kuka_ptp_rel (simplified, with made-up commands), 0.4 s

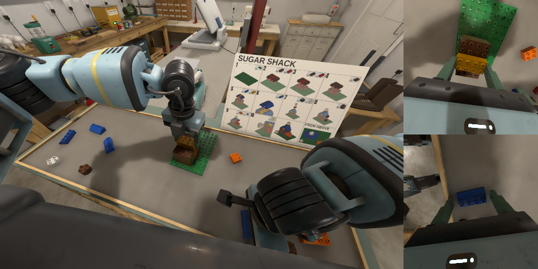R joints 116 30 -98 144 -97 85 19, 260 -100 31, 0 0 -100, 99 10 0, 84. L joints 124 32 -97 109 -83 86 65, 454 111 90, 0 0 -100, -20 -98 0, 63. Torso joints 419. Base. Head 10 49. Camera 182 13 444, 65 11 -75, 17 -99 0

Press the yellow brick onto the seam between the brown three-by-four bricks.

R: PTP_REL {A1 0.06, A2 -0.02, A3 0.07, A4 0.04, A5 0.07, A6 0.04, A7 0.05}
L: PTP_REL {A1 -0.01, A2 0.03, A3 0.09, A4 0.09, A5 -0.03, A6 0.06, A7 0.08}
L: GRIP(52.8)
